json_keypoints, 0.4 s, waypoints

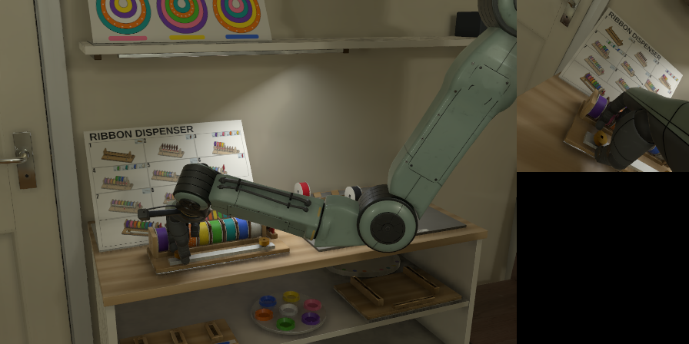R 630 294 43, 19 -9 -98, 89 -41 21, 14, tips 11 33 149, 30 79 151, 8 53 84, -13 50 76. Base. Camera -320 851 542, 74 -61 -28, -64 -77 0
{"arm": {"points": [608.1, 304.8, 160.3, 615.4, 301.5, 39.4, 645.6, 287.5, 46.4], "thumb": [10.6, 33.0, 148.6], "index": [29.6, 79.1, 150.6], "middle": [8.1, 53.2, 84.0], "ring": [-13.5, 49.8, 75.6]}, "base": [0.0, 0.0, 0.000]}

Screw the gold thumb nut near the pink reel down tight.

{"arm": {"points": [607.9, 304.9, 160.8, 621.3, 298.7, 41.3, 639.1, 290.5, 45.5], "thumb": [8.6, 49.2, 147.8], "index": [33.2, 62.8, 148.0], "middle": [8.0, 53.2, 84.0], "ring": [-13.5, 49.8, 75.7]}, "base": [0.0, 0.0, -0.001]}
